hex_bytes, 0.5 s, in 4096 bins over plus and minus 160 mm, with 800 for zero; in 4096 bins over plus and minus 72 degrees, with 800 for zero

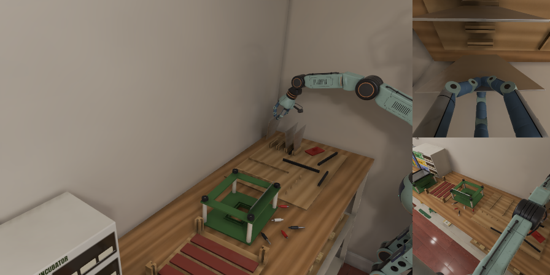R 429 720 1778, -33 91 24, -88 -20 -43, 0, tips 0 -7 146, 7 2 146, -9 5 147. Base. Camera 1739, 1 44 90, 100 -2 0

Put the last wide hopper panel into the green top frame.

71489B3B8800800800FFF800800800800800800800800800800800800
